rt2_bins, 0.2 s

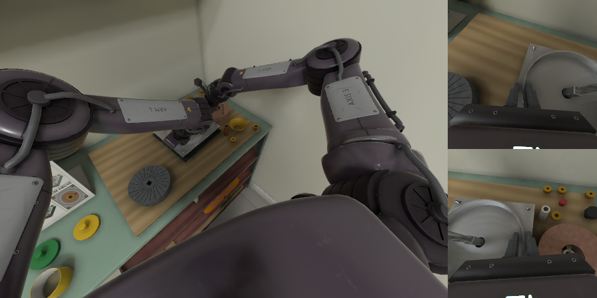R 703 -162 937, 52 37 -77, 59 -81 0, 15. L 583 3 936, 52 38 -76, 59 -81 0, 15. Base. Head -25 54. Camera 123 -33 1441, 52 -25 -82, -43 -90 0

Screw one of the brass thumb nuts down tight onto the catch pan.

0 128 128 128 128 128 128 220 128 128 128 128 128 128 221 128 128 128 128 128
